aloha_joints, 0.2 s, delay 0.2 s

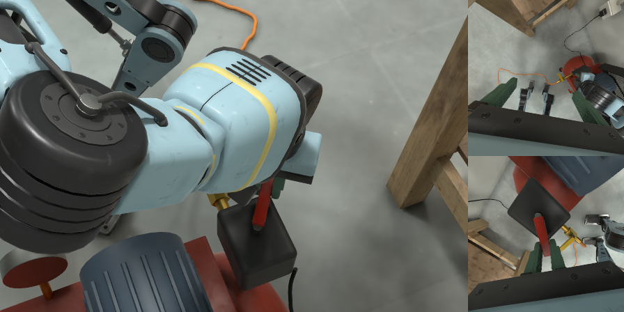R joints -47 142 50 113 -101 55 -23, 454 -203 600, 0 1 -100, -99 -17 0, 16. L joints 141 12 -81 88 -77 101 -101, 499 1 920, 0 0 -100, 0 -100 0, 110. Torso joints 241. Camera 554 -600 1374, -18 47 -86, 92 39 2
[2.453, 0.202, -1.421, 1.543, -1.340, 1.770, -1.758, 1.00, -0.821, 2.472, 0.879, 1.977, -1.757, 0.958, -0.403, 0.14, 0.241]

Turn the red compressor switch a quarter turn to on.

[2.453, 0.201, -1.421, 1.542, -1.339, 1.771, -1.758, 1.00, -0.788, 2.460, 0.826, 2.037, -1.787, 0.931, -0.669, 0.00, 0.241]
